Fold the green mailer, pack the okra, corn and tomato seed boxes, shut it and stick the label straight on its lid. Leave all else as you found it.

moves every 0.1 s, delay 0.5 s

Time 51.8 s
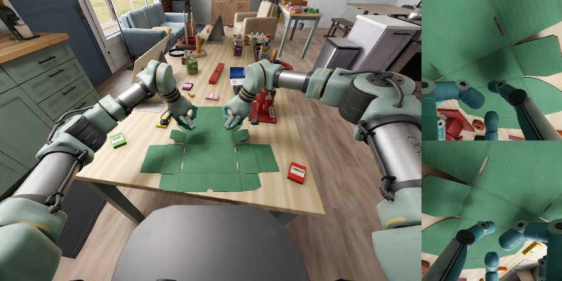C548 R519609371469595500405469499010t500499647i517510608m484510608e585541317 L473609370531595501405531499010t500501647i517491609m484490608e409568317 E500547

R556511466499500487500 L444511465500500512500
R556515467499500488500 L444515465499500512500
R554518468500500489500e528499478 L446518467499500511500
R548522472e526502479 L453522471
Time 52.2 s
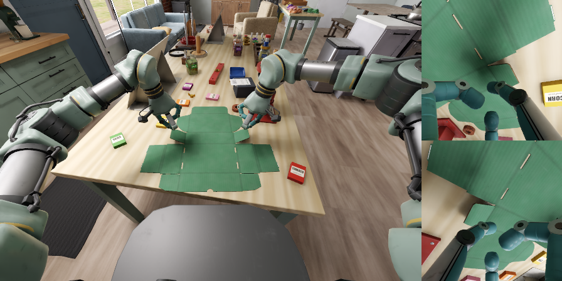C548 R537606363481598500402481499010t500500647i517510608m484510608e597535310 L456606362518598501402518499010t500500646i517491609m484490608e396563310 E500547

R539525477e522509483 L461525476
R525527485500500498500 L475527484
R514526491 L486525491
R505519496 L495518497
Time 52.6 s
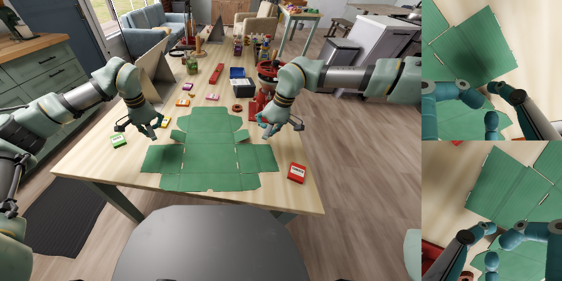C548 R555609353494600500400494499010t500500647i517510608m484510608e608533302 L438609351505600501400505499010t500500646i517491609m484490608e383562301 E500547

hold
hold
hold
hold
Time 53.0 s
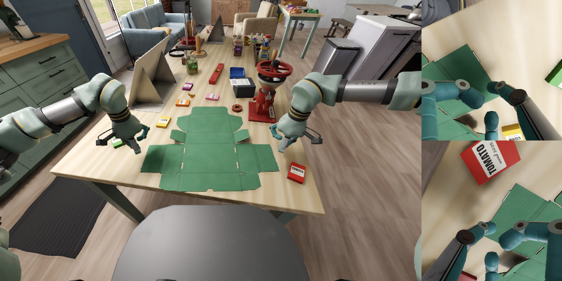C548 R567617346499600500400499499010t500500647i517510608m484510608e614536298 L426617345500600500400500499010t500500646i517491609m484490608e376566294 E500547

hold
hold
hold
L500499499
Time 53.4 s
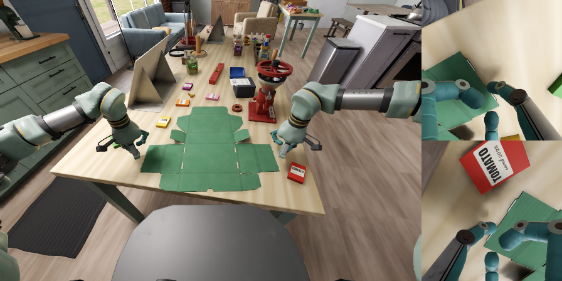C548 R568621346500600500400500499010t500500647i517510608m484510608e614538298 L425621344500600500400500499010t500500646i517491609m484490608e376567293 E500547

R499499500
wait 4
R501510498 L501510498
R501519497 L502520498
R496520497 L508520498
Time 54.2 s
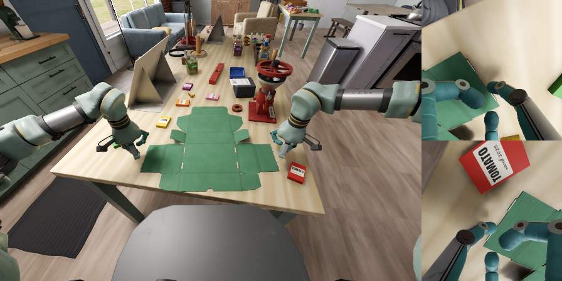C548 R568621346500600500400500499010t500500647i517510608m484510608e614538298 L425621344500600500400500499010t500500646i517491609m484490608e376567294 E500547

R490513498 L513513499
R486504499500500503500 L515504499500500498500
R487500498500500507500 L514500499500500494500e504511501
R491501498499500515500 L509500499500500485500
R497500499499500523500 L504500499500500477500
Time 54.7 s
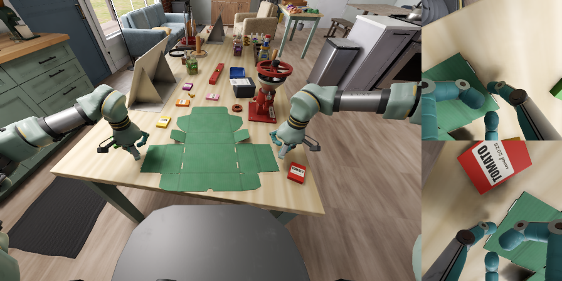C548 R568625346500600500400500499010t500500647i517510608m484510608e614540299 L425625344500600500400500499010t500500646i517491609m484490608e376570293 E500547

R500500499499500527500 L500500499500500473500t500498500
R501498499500500527500t500504499 L499499499500500473500
R500495499500500522500 L501496499500500478500t500495499
R498492499501500515500t500506498 L502492499501501485500t500493497
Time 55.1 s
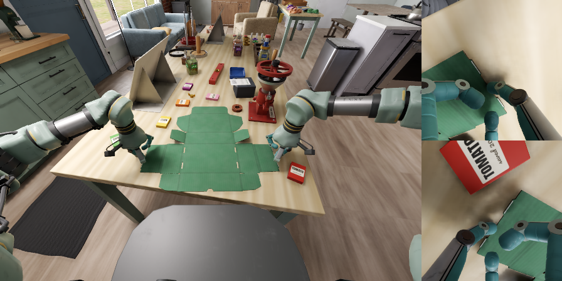C548 R564627346496600500400496499010t500500647i517510608m484510608e614542299 L429627344503600500400503499010t500501647i517491609m484490608e377572294 E500547

R496487499501499509500t500507497 L505488499501501491500
R494483499 L506483499
R491479498t500510495 L510479498t500490495
R488477498t500512494 L513477498
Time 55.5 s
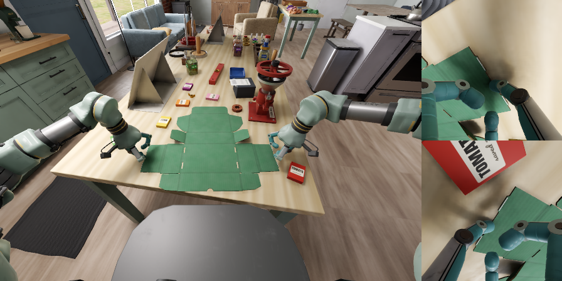C548 R564626346471596499404471500012t500496649i517510608m484510608e622549291 L429626345529596500404529498012t500504649i517491609m484490608e372578286 E500547

R484477498t500514493 L517478498t500487494
R480478498499500501500t500515492 L521479498
R476481498t500516491 L524482498t500485493
R475486498t500517490 L526487498t500484492
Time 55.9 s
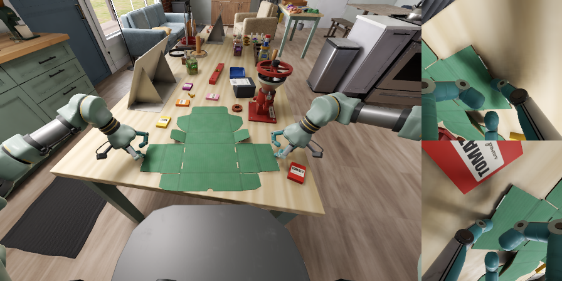C548 R563623346462592500408462499014t500493651i517510608m484510608e624549289 L430623344538593501407538499014t500507650i517491609m484490608e371577284 E500547

R474492498t500517490 L526493498499501498500t500482491
R479496500t500508495 L524496500t500484490
R487487510t500504497e488490512 L517487510t500492494
R492477522t500495504e483488517 L511478522t500501500
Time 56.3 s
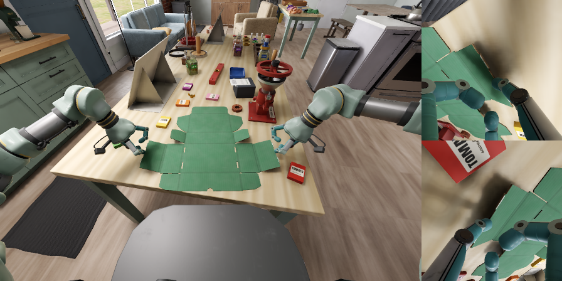C548 R560615346462593500407462499014t500493651i517510608m484510608e623546290 L433615345537593502407537499015t500509652i517491609m484490608e372574287 E500547

R494479538t500490507e474491526 L506479539t500509505
R492491550t500489508e465499534 L506492551t500511507
R489510556t500493504e457509540 L508509557t500509505
R487523556t500496502 L511523556
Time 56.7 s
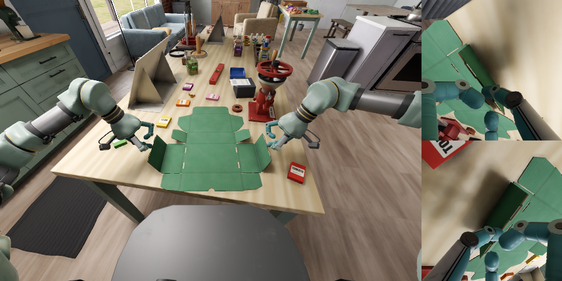C548 R554612346461592499408461499017t500512639i517510608m484510608e620544293 L440612345538592500408538499017t500489641i517491609m484490608e376574291 E500547

R486533543 L513532543
R485537529 L514536529
R487535514 L513535514
R488529505 L512529505
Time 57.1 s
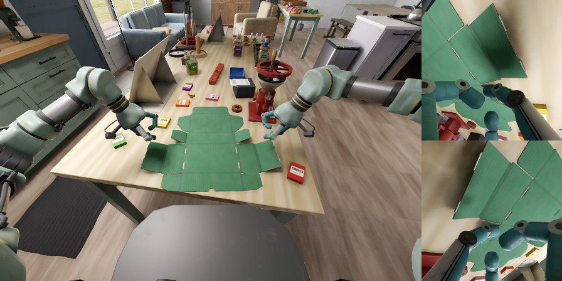C548 R551608358461592499408461499011t500503646i517510608m484510608e611543302 L442608357539592500408539499011t500497645i517491609m484490608e384571301 E500547

R484518501 L516519501
R479507499 L521507500
R476493499 L524494499
R477483498 L522483499
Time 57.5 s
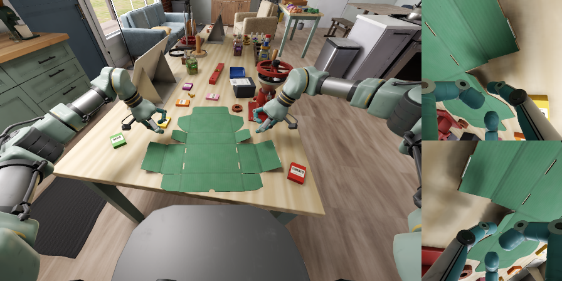C548 R547618371461592499408461499009t500500647i517510608m484510608e601549310 L446618370539592500408539499009t500500646i517491609m484490608e394574306 E500547

R476475498 L524475499
R472472498 L527473498
R466476498 L534476499
R462481498t500501499 L539482499t500499500
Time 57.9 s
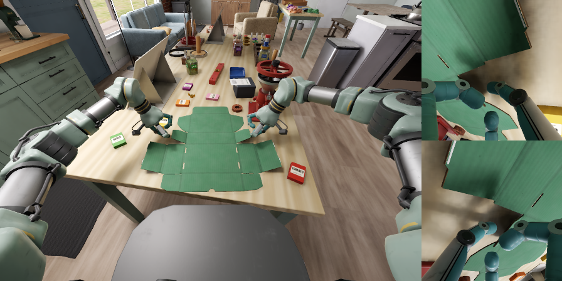C548 R541624372461592499408461499009t500500647i517510608m484510608e597552312 L451624371539592500408539499010t500500646i517491609m484490608e397577308 E500547

R459491498 L542491499
R459500498t500502499 L542500499t500499500
R461509498 L539510499
R465517498t500503499 L535517499
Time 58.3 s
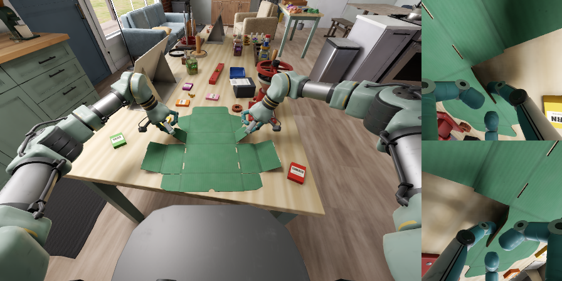C548 R534617372461592499408461499010t500499647i517510608m484510608e594548314 L459617371539592501408539499010t500501646i517491609m484490608e401574311 E500547

R471523498 L528523499
R478527499 L522526499t500498499
R484527499 L515527499
R490525498 L510526499t500499500
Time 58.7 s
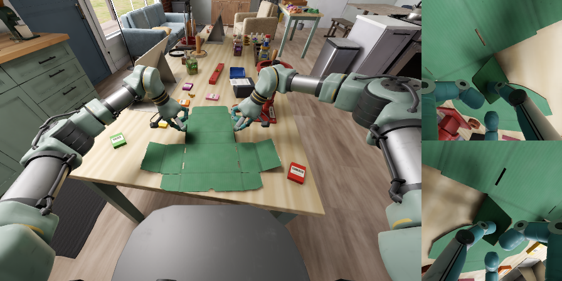C548 R521615372461592499408461499010t500499647i517510608m484510608e586547317 L472615371539592500408539499010t500501647i517491609m484490608e409574315 E500547

R495517498t500499500 L505518499
R498511498 L503511498
R498508498t500494504
Rt500493504
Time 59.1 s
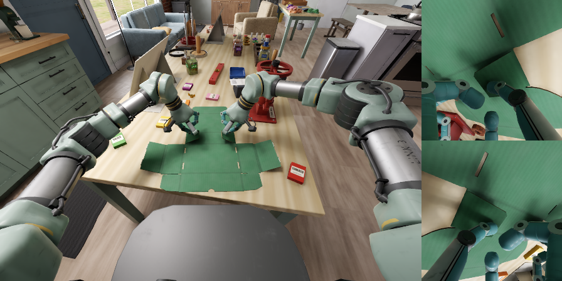C548 R512622372461592499408461499011t500502646i517510608m484510608e580552320 L481622371539592500408539499010t500499646i517491609m484490608e415578316 E500547

Rt500492505 Lt500508505
R498502499t500490506 L503503498
R501484499t500489507 L500484498t500510506
R506463498500500498500t500488508 L495463498499500502500t500511507
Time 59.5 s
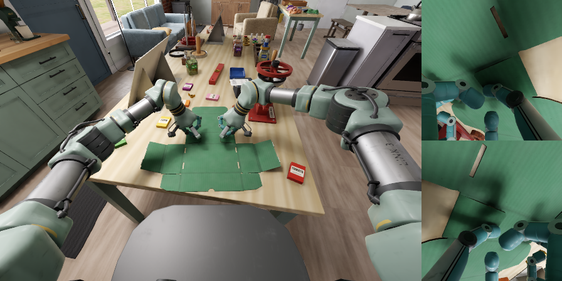C548 R511626373461592500408461499014t500507642i517510608m484510608e579555321 L482626372539592501408539499015t500492642i517491609m484490608e416581317 E500547

R517446497500500495500t500487508 L484446497500500506500t500512507
R527437492501500492500t500491505 L474437492500500509500t500509505e486458504
R535446479500500489500t500501500 L466446478500500511500t500501500
R538461465500500488500t500506497 L463460464500500512500t500496498
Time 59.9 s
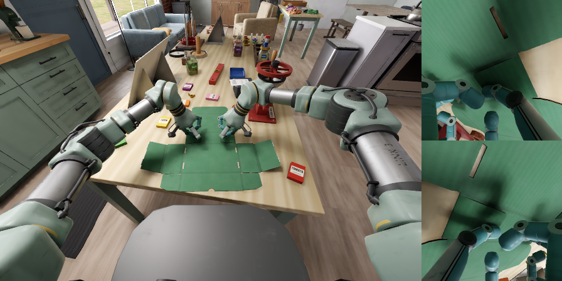C548 R511626373461592500408461499013t500506643i517510608m484510608e579555321 L482626372539592501408539499014t500493643i517491609m484490608e416580317 E500547

R539477452500500488500 L462477451500500512500t500495497
R537488443500500488500 L464488443500500512500t500497498
R535495438500500488500t500502499e533475476 L466495438499500512500
R534499436499500487500t500501499 L468498436499500512500
